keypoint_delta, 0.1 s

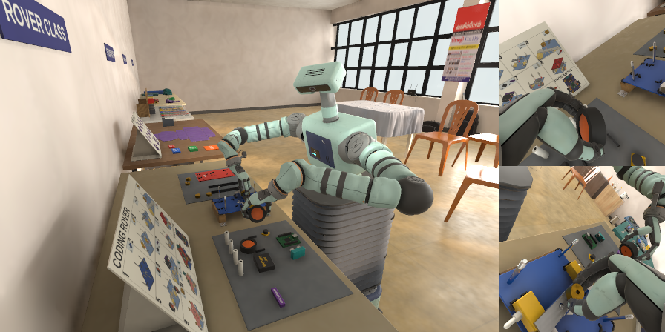R -31 481 973, -1 100 1, 53 1 -85, 18, tips 12 25 104, 20 55 105, 6 55 104. L 19 444 742, -5 94 34, 99 0 14, 50, tips 13 -8 105, 20 -71 105, 5 -71 105. Base. Camera 560, 0 35 94, 100 1 0

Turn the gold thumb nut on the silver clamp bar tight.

R499499500521501489484500508t502511498i499494499m499495499 L500500500485500497515500502t501486498i499508500m500507499 B500500500
